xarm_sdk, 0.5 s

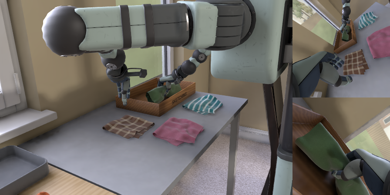R 554 -352 782, 27 -1 -96, 96 0 27, 17, tips 14 21 106, 18 51 106, 3 50 105, -11 47 103. L 428 94 912, 5 -8 -100, -54 84 -9, 40, tips 12 -13 104, 18 -66 105, 3 -65 106, -10 -66 102. Base. Camera -142 781 1223, 54 -77 -33, -83 -56 -4
right.set_servo_cartesian([553.9, -351.8, 782.5, 164.4, 0.8, 89.8])
right.set_gripper_position(177)
right.move_thumb(13.6, 21.2, 105.6)
right.move_index(17.7, 51.1, 105.8)
right.move_middle(3.5, 49.9, 104.9)
right.move_ring(-11.4, 47.2, 103.1)
left.set_servo_cartesian([427.7, 94.2, 912.1, -174.7, -0.2, -147.5])
left.set_gripper_position(421)
left.move_thumb(12.1, -13.1, 104.5)
left.move_index(17.6, -65.7, 105.1)
left.move_middle(3.4, -65.4, 105.6)
left.move_ring(-10.4, -66.2, 102.2)
base.move(0.0, 0.0, 0.0)

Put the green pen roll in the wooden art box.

right.set_servo_cartesian([533.3, -352.5, 777.0, 169.5, 0.9, 89.9])
right.set_gripper_position(19)
right.move_thumb(13.2, 35.3, 102.3)
right.move_index(17.3, 43.3, 103.4)
right.move_middle(3.9, 48.3, 104.3)
right.move_ring(-10.5, 44.5, 102.0)
left.set_servo_cartesian([427.7, 94.4, 912.0, -174.7, -0.2, -147.5])
left.move_thumb(12.2, -12.9, 104.5)
left.move_index(17.5, -65.8, 105.1)
left.move_middle(3.4, -65.5, 105.5)
left.move_ring(-10.4, -66.6, 102.2)
base.move(0.1, -0.2, 0.0)
